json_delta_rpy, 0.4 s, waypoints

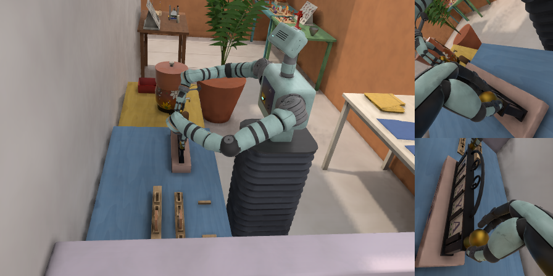R 466 -284 174, 0 0 -100, 54 84 0, 34, tips 12 16 105, 18 63 106, 4 62 106. L 469 35 172, 0 0 -100, 34 94 0, 18, tips 21 -23 104, 18 -54 104, 2 -54 104. Base. Camera 595 1383 1113, -15 -82 -55, -99 12 9

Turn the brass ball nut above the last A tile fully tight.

{"right": {"position": {"x": 2.1, "y": -1.3, "z": -1.6}, "rotation": {"roll": 0.0, "pitch": 0.1, "yaw": 0.0}, "thumb": {"thumb_x": 0.2, "thumb_y": 0.1, "thumb_z": 0.0}, "index": {"index_x": 0.0, "index_y": 0.7, "index_z": 0.0}, "middle": {"middle_x": 0.0, "middle_y": -0.2, "middle_z": 0.0}}, "left": {"position": {"x": 3.4, "y": -0.6, "z": 0.1}, "rotation": {"roll": 0.2, "pitch": -0.1, "yaw": 0.0}, "grip": 0.04, "thumb": {"thumb_x": -15.0, "thumb_y": -26.0, "thumb_z": -11.0}, "index": {"index_x": -0.3, "index_y": 15.4, "index_z": -5.5}, "middle": {"middle_x": 1.3, "middle_y": 10.4, "middle_z": -4.6}}, "base": {"forward": 0.1, "left": -0.1, "turn_left": 0.0}}
